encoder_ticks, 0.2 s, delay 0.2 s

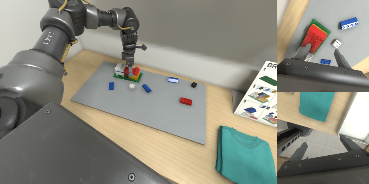R joints 159 65 -135 143 -83 31 121, 313 -409 284, 0 0 -100, 61 -79 0, 110. L joints 103 39 -118 78 -72 13 -106, 589 394 115, 0 0 -100, -81 -58 0, 79. Torso joints 742. Base. Head 32 51. Camera 115 40 612, 53 33 -78, 53 -85 0
3860,2788,512,3674,1102,2402,3426,110,3215,2497,705,2937,1223,2200,842,79,742,0,0,2048,2412,2629

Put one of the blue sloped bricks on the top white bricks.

3860,2787,513,3673,1102,2404,3426,110,3188,2414,733,3026,1244,2163,1199,79,741,0,0,2048,2412,2629
